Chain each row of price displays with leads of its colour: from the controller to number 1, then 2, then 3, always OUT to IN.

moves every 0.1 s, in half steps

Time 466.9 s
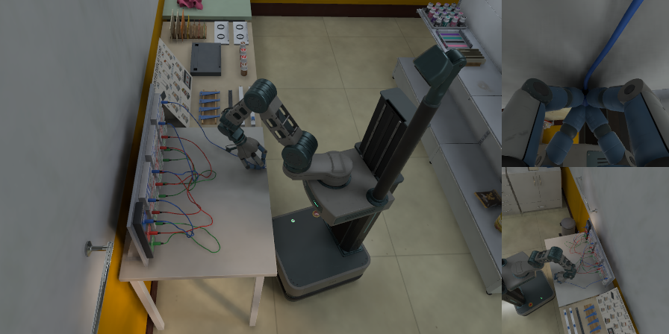C552 R522840519558580484573458554007t500484656i515500656m500510653r491500653e514726508

hold
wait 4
R498496500500498500500
R496488501500496500500
R490474498500490500500
R482458496500480500500
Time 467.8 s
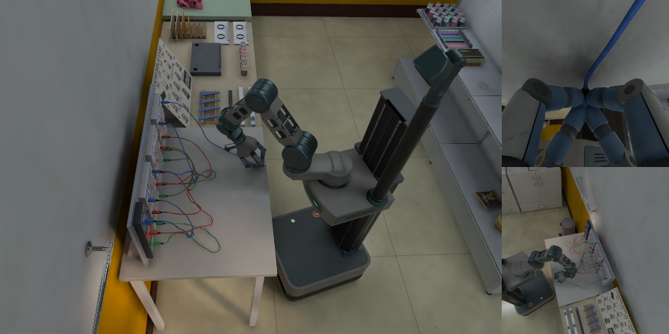C552 R521836519558580487570458558007t500484656i515500656m500510653r491500653e515724506

R475442493500464500500
R467432491500450500500t500513493i480500488m500486491r514500491
R462432488500440498500t500516491i476500485m500482488r518500488
R460436485500434498500t500519489i472500481m500478485r522500485
R459444481502432498500t500522487i468500478m500475482r525500482
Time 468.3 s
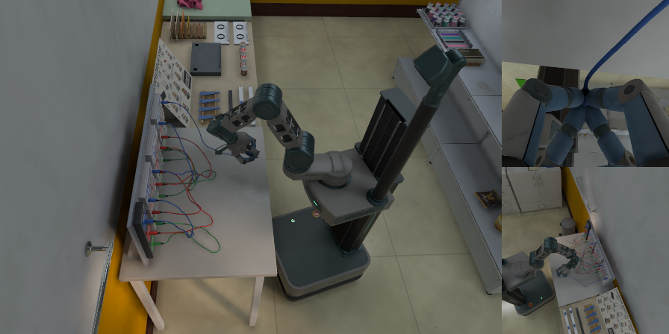C552 R511819517557580517535458584006t500484656i515500655m500509653r491500653e520718491

R461452479502432498500t500524485i465500474m500472478r528500478
R463458480500430498500t500526482i462500470m500469474r531500474
R463462480500430498500t500525483
R463464480500432500500
R464466478502434500500
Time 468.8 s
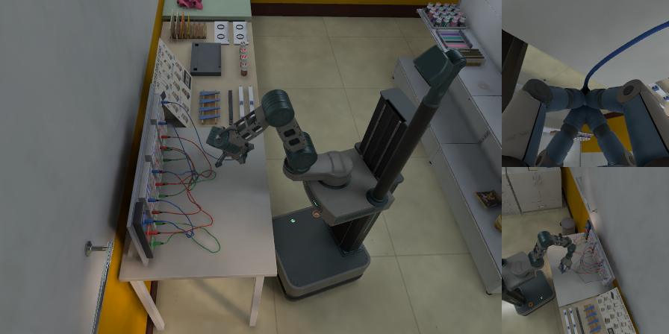C552 R501808512537580547480458588004t500486655i514500655m500508652r492500653e527714479

R464466478502432500500t500523485i466500473m500472477r528500477
R464466478500432498500t500519489i472500480m500478484r522500484
R460468477500432498500t500514493i478500487m500484490r516500490
R456470476500434500500t500510495i484500491m500490494r511500494
R453474473500434500500m500489494
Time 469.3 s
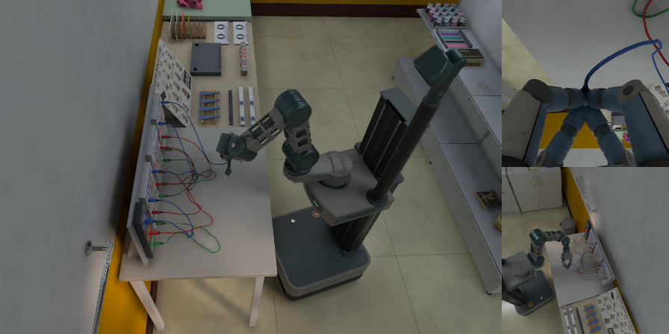C552 R489800506503580560432458560005t500485655i514500655m500509653r491500653e539710475

R451478471500432500500t500513493i479500487m500485490r515500490
R447482468500432500500t500512494i481500489m500486492r514500491
R446482468498432500500t500515492i477500485m500482488r518500488
R445482470498434500500t500517490i473500482m500478485r521500485
R445482472498434500500t500520487i469500478m500475481r525500481e533496546
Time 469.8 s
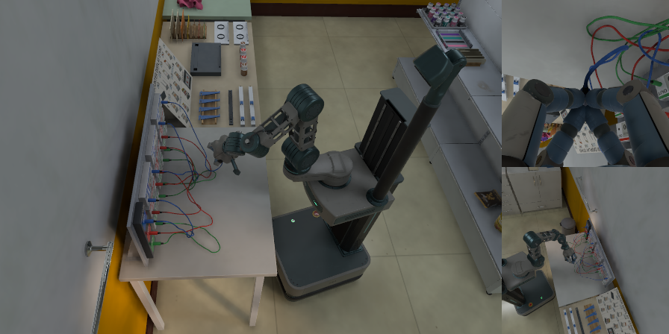C552 R475795498469581550410458511004t500486655i514500655m500509653r491500653e549707480

R443482469498434502500t500523485i466500474m500472478r528500477
R441482471498434502500t500525483i463500470m500469474r531500474
R434482472500438500500
R428484472500442500500
R420490473498446500500
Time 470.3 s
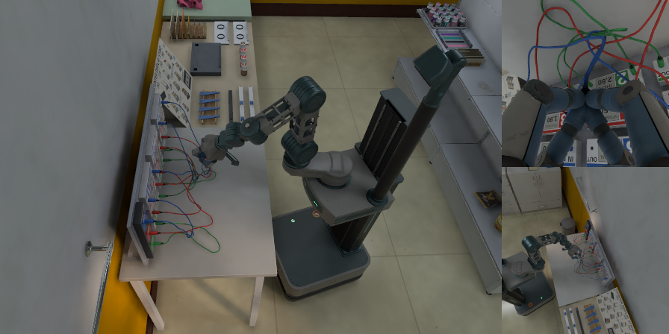C552 R457791489447581526418459461004t500486655i514500655m500508653r492500653e552707490

R413490475498448500500
R409490476498450502500
R411492475498450502500
R421492479500456502500
R430494483500462500500
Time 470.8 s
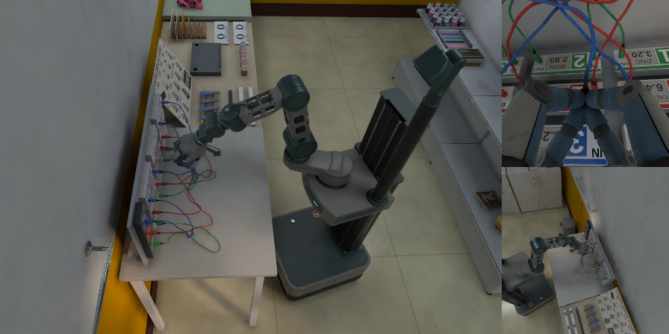C552 R435788482441581502441459430004t500486655i514500655m500508653r492500653e540709494

R450496487498472500500
R467498493498482500500
R484498499
Rt500520487i469500477m500475481r525500481
R500500500500500502500t500515491i476500483m500482487r518500487
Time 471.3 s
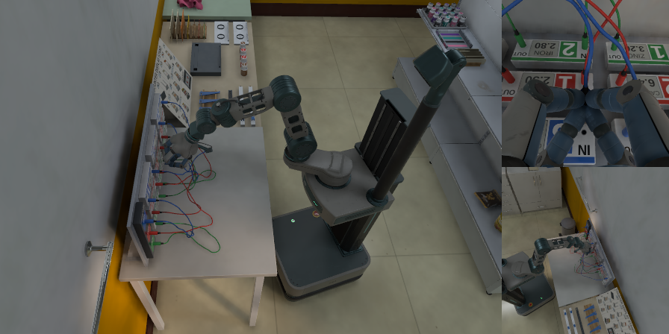C552 R429788480441581495450459424004t500486655i514500655m500509653r492500653e534711495

Rt500510495i484500490m500489493r511500493
hold
Rm500489493r511500493
hold
hold
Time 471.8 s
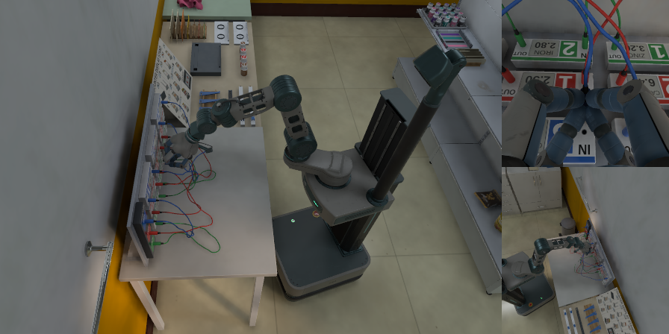C552 R429788480441581495450458424005t500486655i514500655m500510653r491500653e534711495

R490486498499500496500
R480472498500502492500
R470464496500502490500
R466466495502502490500t500512494i481500489m500486492r514500492
R470478498502502492500t500514491i477500485m500482488r518500488
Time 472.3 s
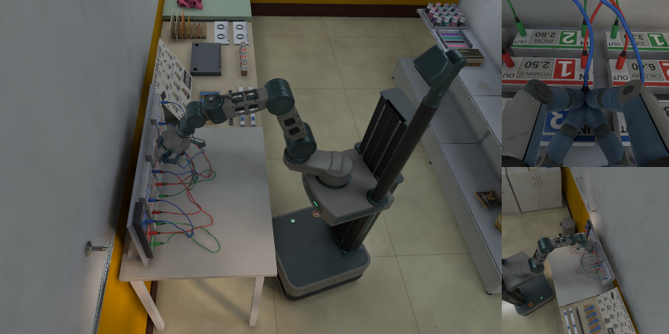C552 R423781479446584496446462425005t500486655i514500655m500509653r491500653e529713493

R478492499500500498500t500517490i473500482m500478485r522500485
R485498501498500508500t500520487i469500477m500475481r525500481
R492496500499500516500t500522486i466500474m500472478r528500478
R496494499499500522500t500525483i463500470m500469474r531500474
R496492499499500524500
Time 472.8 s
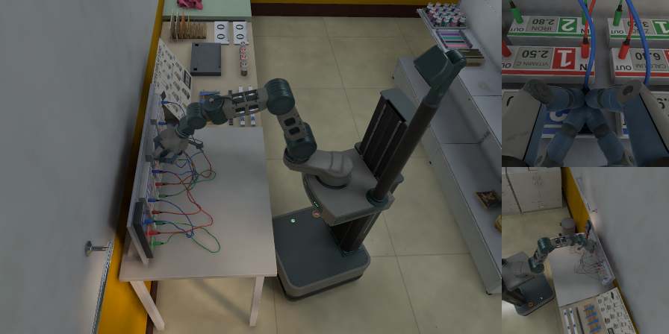C552 R420780479439579496450457425004t500486655i514500655m500509653r492500653e529713493

R490492498496500518500
R484492499494500509500
R482494500487500503500
R483494504479500504500
R489496506475500503500
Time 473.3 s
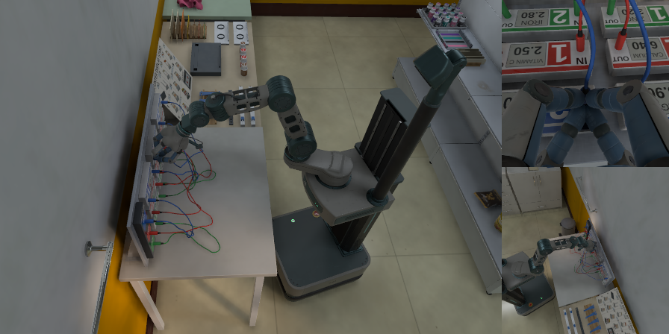C552 R419780480436576487451447430004t500486655i514500656m500509653r492500653e530713496

R489496504481500504500
R488496497499500504500
R489496494520500504500
R488496489532500505500
R488496489531500507500
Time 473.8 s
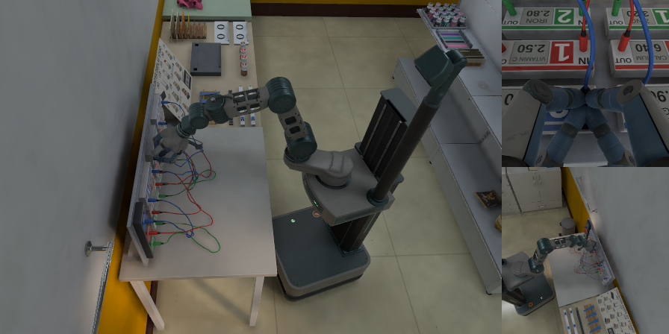C552 R419780479436577495451455425004t500485655i514500655m500509653r492500653e530713494

R488496491523500507500
R487494495511500504500
R486494499497500503500
R485494501487500505500
R485494501487500505500
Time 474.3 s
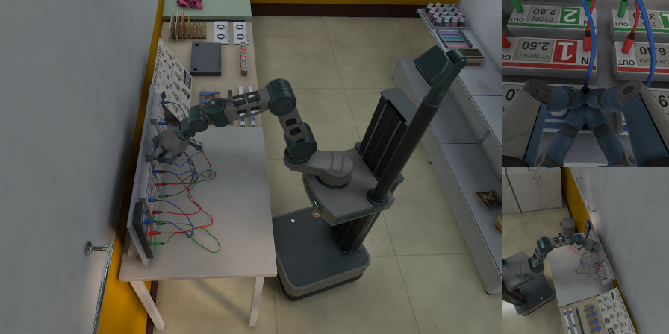C552 R419780479436577498451457424004t500486655i514500656m500509653r492500653e529713492

hold
R484494499497500505500
hold
hold
R490494498
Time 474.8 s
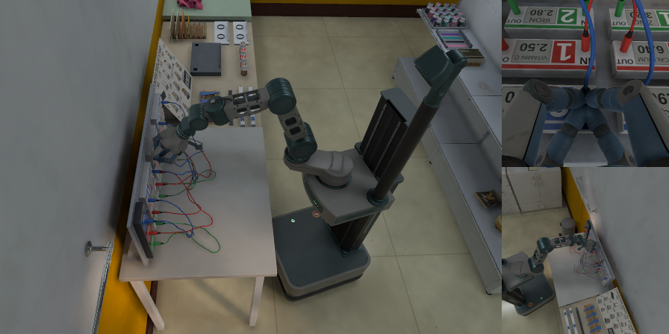C552 R419780479436577495451455425004t500486655i514500656m500509653r492500653e529713493

R497496497
R502496498
R508496500
hold
hold
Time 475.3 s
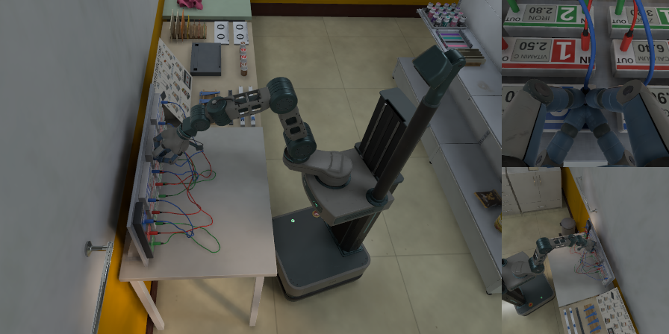C552 R419779479434575495452453425004t500486655i514500656m500509653r492500653e531712494

hold
R504496499t500525483m500470475
R502496498t500517489i472500480m500479484r521500484
Rt500502498i493500495m500499498r501500498
Rt500490502i509500501m500515504r485500504
Rt500488503i512500502m500516505r483500505
Rt500488503i514500503r486500504
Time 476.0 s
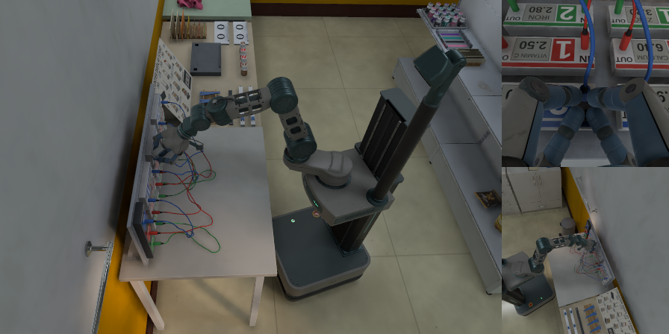C552 R419779479434575495453453425014t500482656i516500655m500515654r486500654e531712494

R502498500t500495501i508500502
R506494501i502500501m500506502r492500502
R512488503t500501500m500506502
R524482501t500501500i499500500m500506501r493500502
R536478504t500495500i506500500m500508500r492500501
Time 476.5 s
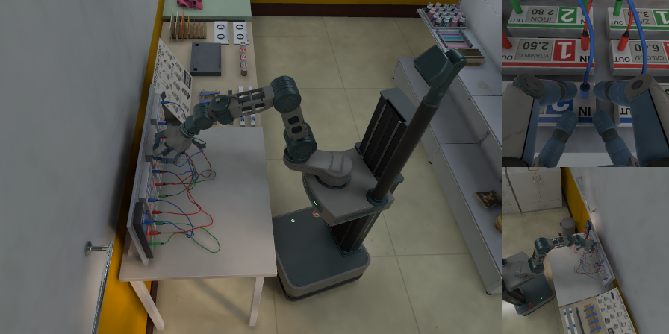C552 R422777479434575495453453425033t500474658i526500658m500526658r474500657e535711494

R552474513500498500500t500491500i509500500m500509500r492500500
R566472526500496500500m500507500
R579476543500494502500e582486546
R588480558500490502500m500501500
R595484573499488504500
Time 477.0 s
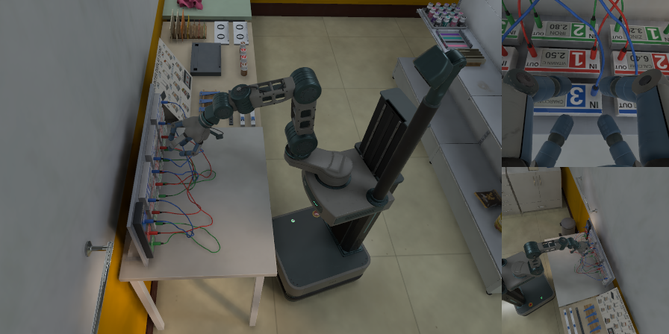C552 R440770488433574492457452423051t500465658i534500658m500535658r465500658e554707503

R597484580499486504500
R599486583499486504500
R601486583497486503500
R601488583497486503500
R601486583499486504500
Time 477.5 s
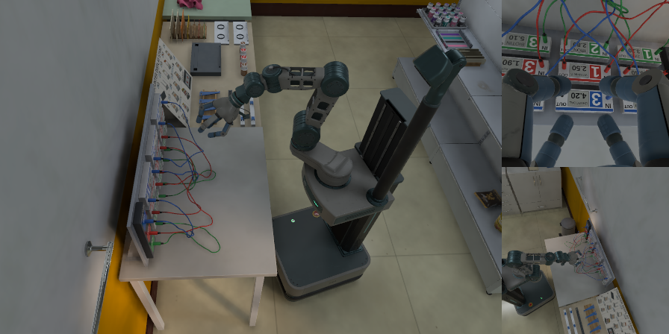C552 R466766509431570484468450420051t500465658i535500658m500535658r465500657e581709513

R601486583499486504500
R597486582497486503500
R588488574497488503500
R574490563498490502500
R554492544498492502500
